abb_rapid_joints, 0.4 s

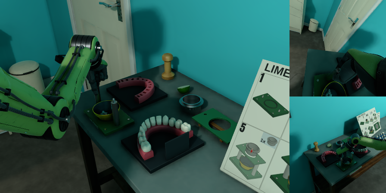R joints 39 -6 66 -67 -6, 690 -89 88, 1 1 -100, 99 15 1, 8, tips 15 30 125, 16 61 126, 6 44 69, -10 41 62. Torso joints 759. Base. Camera -161 -483 589, 83 22 -51, 22 -97 -7
MoveAbsJ [39.0,-5.7,65.6,-67.3,-6.2], vmax, fine, tool0;
g_MoveTo 7.9;
Set_thumb [14.7,29.9,125.1];
Set_index [16.0,61.4,126.2];
Set_middle [6.5,44.2,69.3];
Set_ring [-10.0,41.5,62.2];
Set_torso [759.4];
Set_base [0.0,0.0,0.0];

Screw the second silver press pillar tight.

MoveAbsJ [39.0,-5.7,65.5,-67.2,-6.2], vmax, fine, tool0;
g_MoveTo 8.2;
Set_thumb [2.6,31.3,125.1];
Set_index [27.0,61.1,126.1];
Set_middle [6.5,44.1,68.4];
Set_ring [-9.9,41.5,61.9];
